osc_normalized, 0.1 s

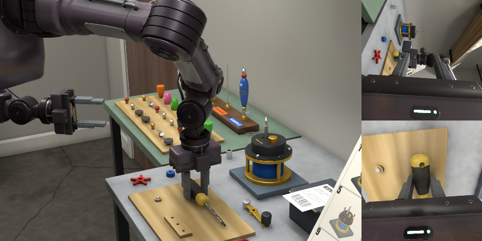R 311 -382 25, 2 5 -100, 91 -42 0, 33. L 296 -79 160, 51 -86 0, 0 0 100, 50. Base. Camera -629 -1207 693, 69 63 -36, 67 -75 -4

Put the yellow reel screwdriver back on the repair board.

[0.000, 0.000, 0.000, 0.000, 0.000, 0.000, 0.09, 0.000, 0.000, 0.000, 0.000, 0.000, 0.000, 0.10, 0.000, 0.000, 0.000]
